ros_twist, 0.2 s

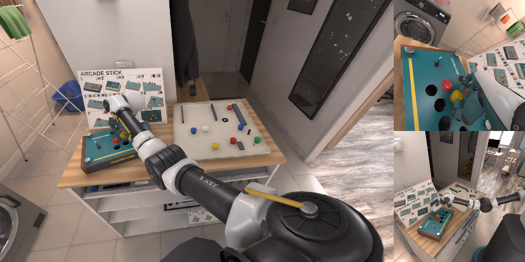R 704 -120 75, -1 0 -100, 87 50 0, 10, tips 18 29 107, 18 63 108, 7 45 63, -10 43 56, -22 42 51. Base. Head -38 42. Camera 72 -54 611, 57 -46 -69, -61 -79 2

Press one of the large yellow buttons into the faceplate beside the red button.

twist: {linear: {x: -0.001, y: -0.005, z: -0.012}, angular: {x: 0.00, y: 0.00, z: 0.00}}
gripper: {position: 0.000}
thumb: {thumb_x: 0.000, thumb_y: 0.000, thumb_z: 0.000}
index: {index_x: 0.000, index_y: 0.000, index_z: 0.000}
middle: {middle_x: 0.000, middle_y: 0.000, middle_z: 0.000}
ring: {ring_x: 0.000, ring_y: 0.000, ring_z: 0.000}
little: {little_x: 0.000, little_y: 0.000, little_z: 0.000}
cmd_vel: {linear: {x: 0.000, y: 0.000}, angular: {z: 0.00}}
head: {pan: 0.00, tilt: 0.00}
